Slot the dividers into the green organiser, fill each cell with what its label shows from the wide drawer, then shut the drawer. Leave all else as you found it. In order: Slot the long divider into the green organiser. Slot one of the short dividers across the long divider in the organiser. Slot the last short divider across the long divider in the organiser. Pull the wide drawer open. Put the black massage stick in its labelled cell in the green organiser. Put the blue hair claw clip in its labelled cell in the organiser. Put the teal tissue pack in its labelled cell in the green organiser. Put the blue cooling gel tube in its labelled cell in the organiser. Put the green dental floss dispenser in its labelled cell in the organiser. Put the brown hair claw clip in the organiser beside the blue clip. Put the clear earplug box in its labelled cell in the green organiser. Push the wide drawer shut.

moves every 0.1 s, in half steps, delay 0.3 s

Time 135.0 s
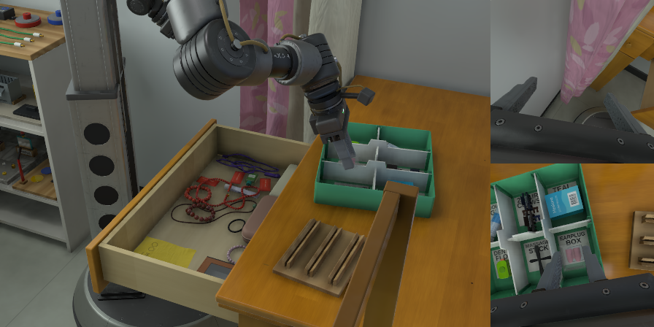C533 R552672511540591491478500402034e486595463 L464675680577564502501502400110e379578694

R494534502
R494554502
R498560501
R500558500
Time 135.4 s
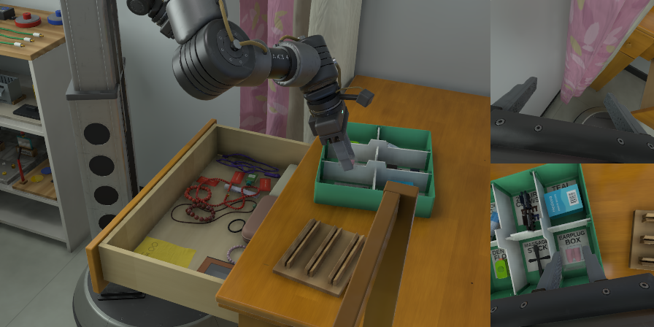C533 R552674511539592491478500402034e486595463 L464675680577564502501502400110e379578694

R502548499
R500538500
R498530501
R499516498
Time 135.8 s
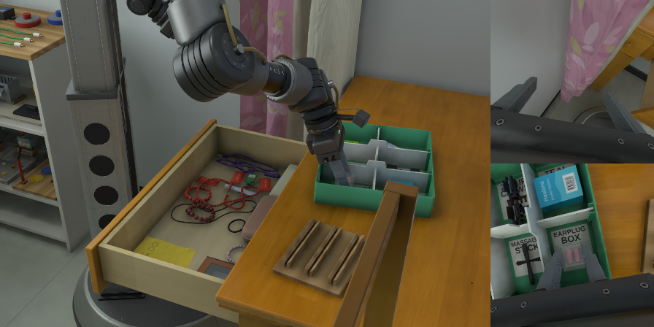C533 R551685511539591491478500402034e486597466 L464675680577564502501502400110e379578694

hold
hold
hold
R500500500498500501513
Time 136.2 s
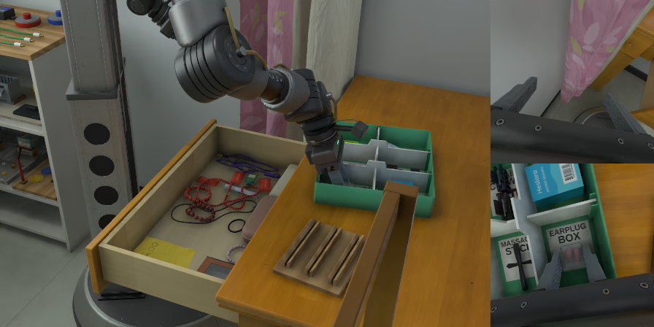C533 R551691511540591491478500402034e486599468 L464675680577564502501502400110e379578694

hold
hold
hold
R501496502
R501480502
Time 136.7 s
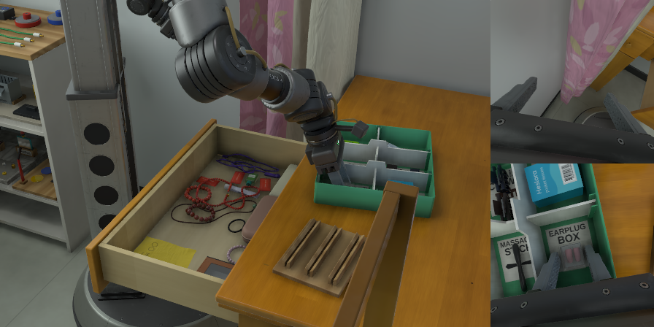C533 R551691511539591491478499402047e486599468 L464675680577564502501502400110e379578694

R500456500
R500426500
R492408501500498500500
R461422510500494500500
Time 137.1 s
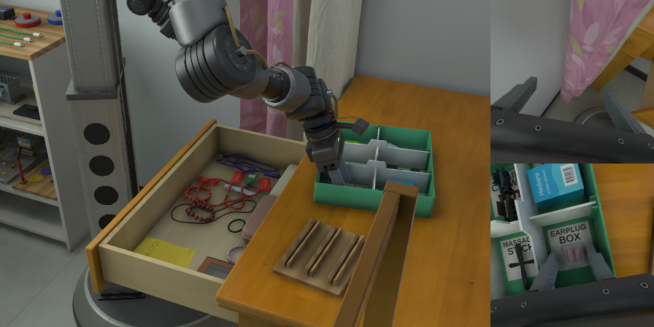C533 R552688511539591491478499402047e486599468 L464675680577564502501502400110e379578694

R422454515500490500500
R395490524500488500500
R383510526500486500500
R381520527500486500500
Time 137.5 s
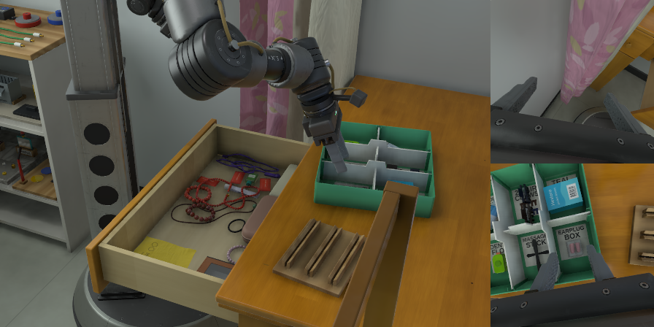C533 R547673513540591492481499402047e484595462 L464675680577564502501502400110e379578694

R385520526500486500500e460496486
R387518525502488499500
R388518522500488500500
R386518523499486498500
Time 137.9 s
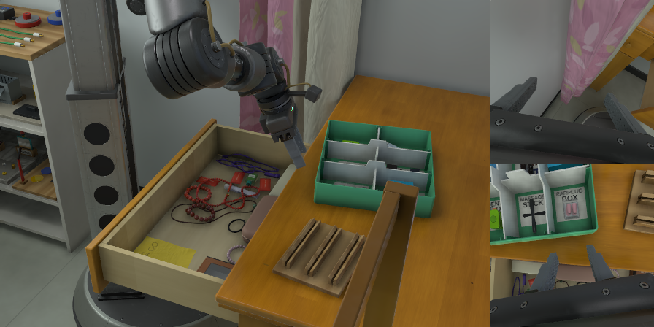C533 R525675518540591496490500401047e476591456 L464675680577564502501502400110e379578694

R386520523499486498500
R384520524499488498500
R384520524499488498500
R383520525499486498500
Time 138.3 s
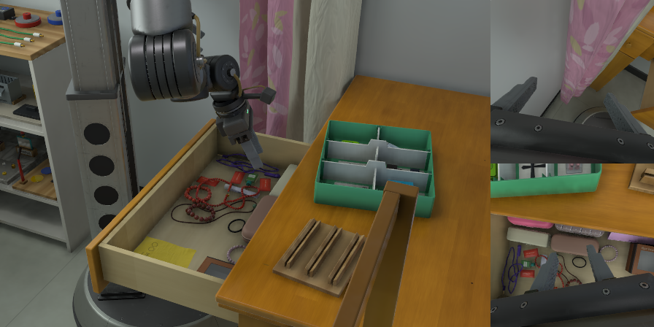C533 R502678523540592500499500400047e468595457 L464675680577564502501502400110e379578694

R385518526499486498500
R383520526499486498500
R381520527500486500500
R381520527500486500500e420504531
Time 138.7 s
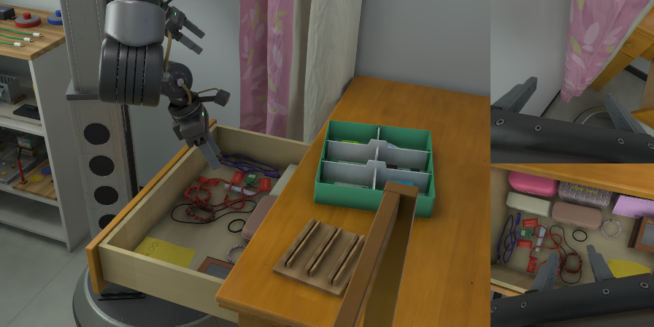C533 R479682527541591503509500400047e453600464 L464675680577564502501502400110e379578694

R381518527500486500500e418498532
R381520525500486500500e423498534
R381520525500486500500e433500536
R387530525500488500500e444504543
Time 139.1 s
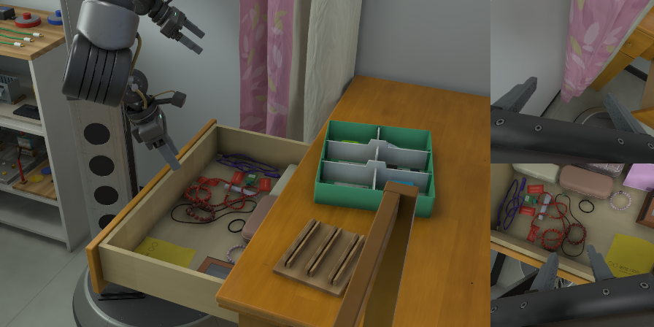C533 R456686532541591507518500402047e438602469 L464675680577564502501502400110e379578694

R393542524500488500500
R421570518500490500500
R454594508500494500500
R495598498
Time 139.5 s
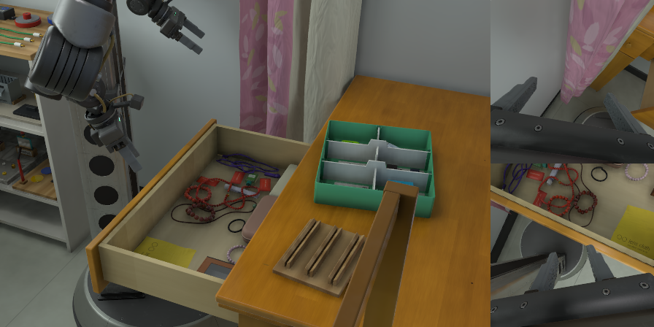C533 R433691537540591511527500404047e424602477 L464675680577564502501502400110e379578694

R523580488
R544548480
R553522476
R551506477500502500500
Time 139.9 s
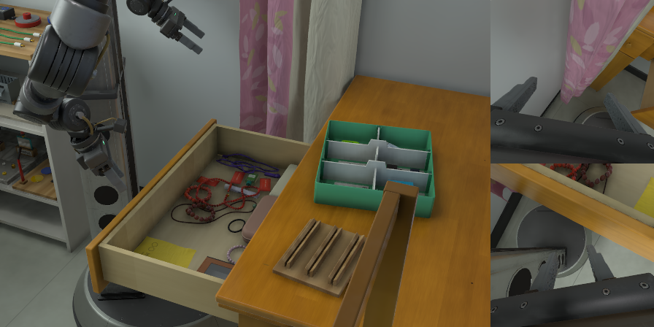C533 R426708539541590513530499405047e420606488 L464675680577564502501502400110e379578694

R548502480501502497500
R554500478502506495500
R580502469503508490500
R596502460501510487500
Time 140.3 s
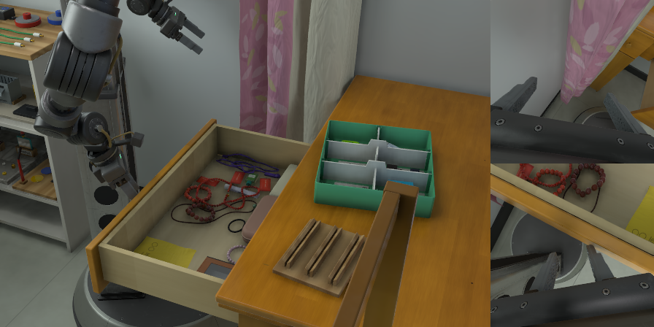C533 R434712535540591513530500405046e426608486 L464675680577564502501502400110e379578694

R605502457500510485500
R609502455502512484500
R610502452502512484500e547502478
R608502453500512485500
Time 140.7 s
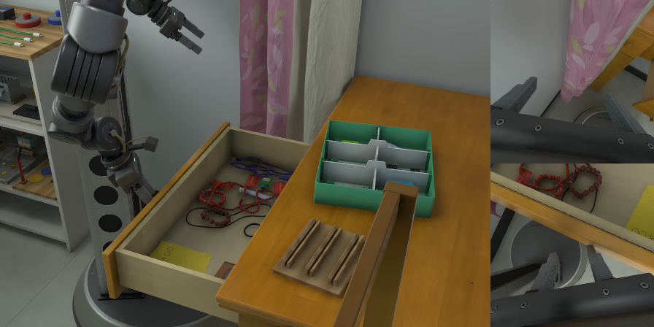C533 R446712530545589512525501403046e431607481 L464675681577564502501502400110e379578694

R608502453500512485500
R609502451500512485500
R608502451500512485500
R607502450500512485500
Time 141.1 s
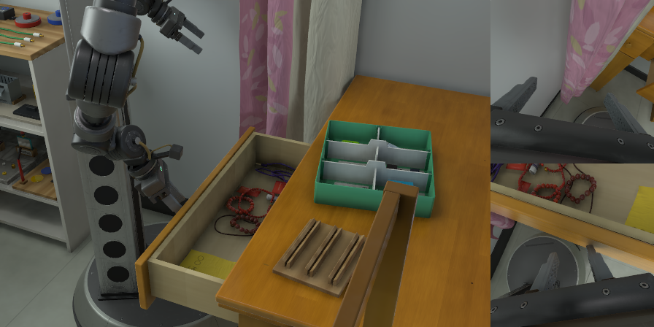C533 R464712523552585510517500401046e438608477 L464675681577563502501502400110e379578694

R607502450500512485500
R607502450498514486500
R606502448498514486500
R602502449498512486500
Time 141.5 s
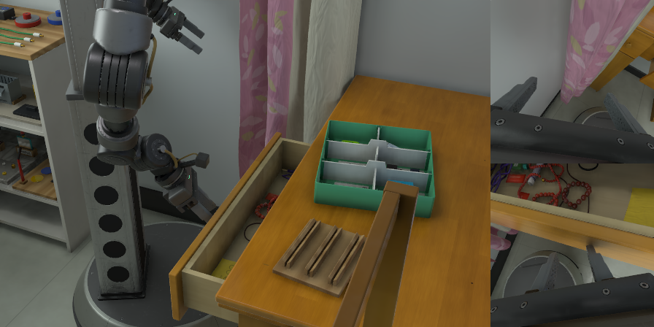C533 R482713516560580507510501400045e445607475 L464675681577564502501502400110e379578694

R594502450497512486500
R578502457497510488500
R559502465
R542502470498504496500
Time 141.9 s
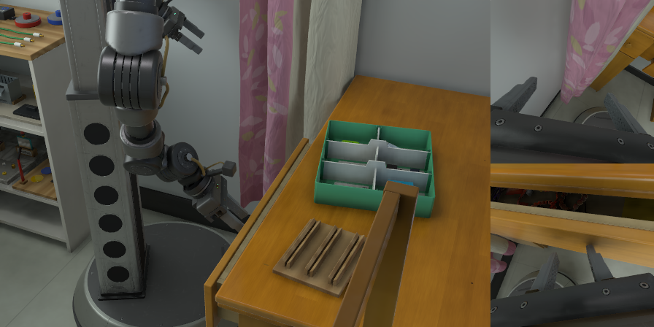C533 R500713509566575502502501400045e451608475 L464675681577564502501501400110e379578694

R538502471497504497500
R538502471497504497500
R536502472
R527502476
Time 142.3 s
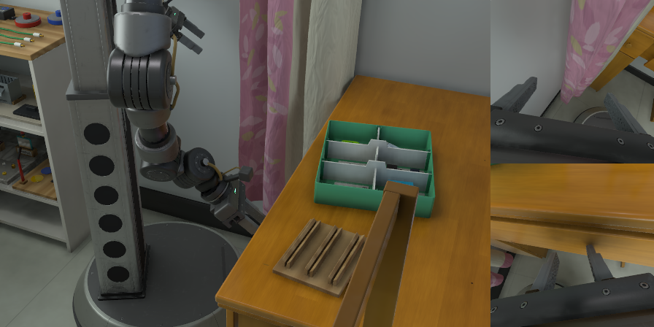C533 R509713506569572500499501400045e455609475 L464675681577564502501501400110e379578694

R518502480498502496500
hold
hold
hold
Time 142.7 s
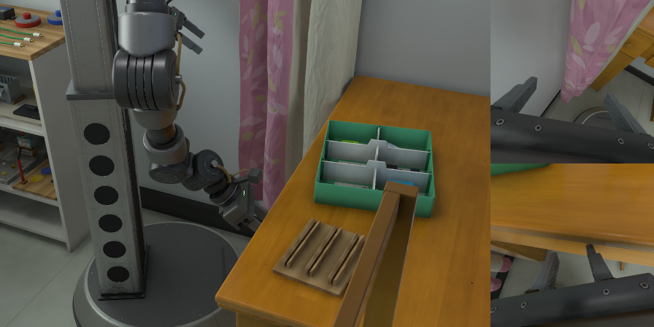C533 R513713504570572499498500400045e457609475 L464675681577564502501501400110e379578694

hold
hold
R497498488
R481492495
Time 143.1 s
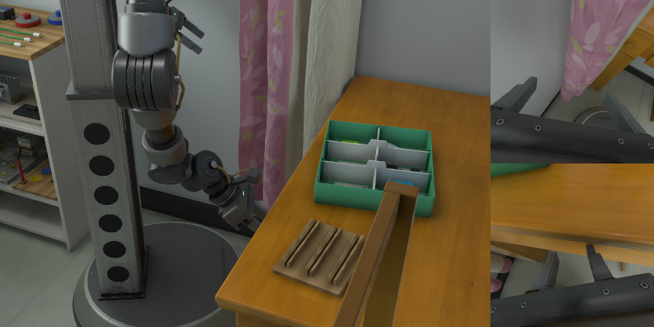C533 R513713504570571499498501400045e457609476 L464675681577564502501501400110e379578694

R456486509
R433482527
R427478532e466498501
R428478530
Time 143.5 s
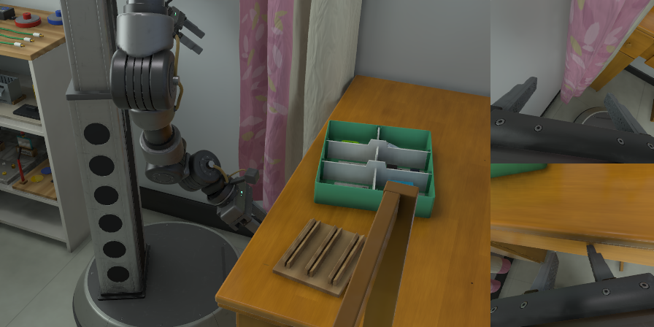C533 R511712503571571498497500400047e456609475 L464675680577564502501502400110e379578694

R445482523
R461490516
R482494508
R493498503
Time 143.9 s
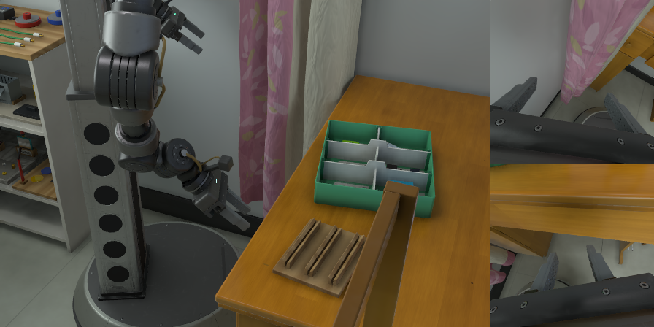C533 R497708509571571498497500400047e449608475 L464675681577564502501502400110e379578694

hold
hold
hold
hold
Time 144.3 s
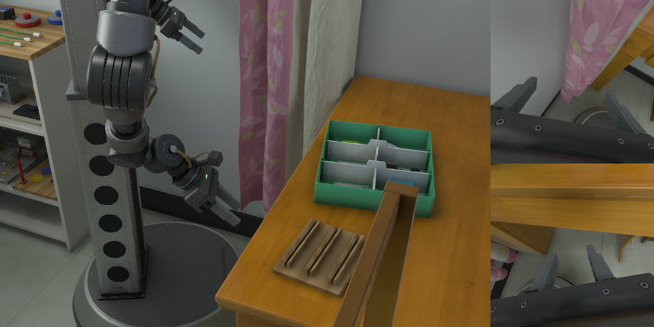C533 R494707510571571498497500400047e446608476 L464675680577564502501502400110e379578694

hold
hold
hold
hold
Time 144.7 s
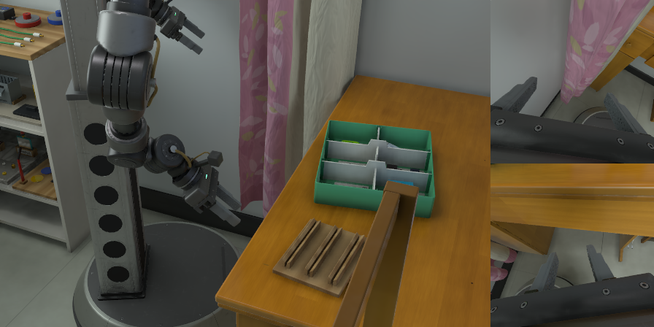C533 R494707510571571498497500400047e446608476 L464675680577564502501502400110e379578694

hold
hold
hold
hold
